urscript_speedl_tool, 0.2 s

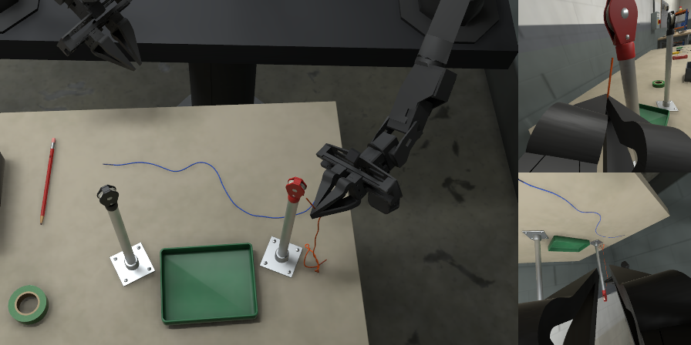R -170 994 703, 68 48 -55, 61 5 79, 14. L 128 961 415, -70 9 -71, -60 47 65, 0. Camera 1178, 4 89 45, 100 -4 0

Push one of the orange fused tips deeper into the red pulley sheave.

speedl(in_tool([0.000, 0.000, 0.000, 0.00, 0.00, 0.00]), a=5) # right
rq_move(202) # right
speedl(in_tool([-0.012, 0.026, 0.009, -0.05, 0.05, -0.20]), a=5) # left
rq_move(255) # left
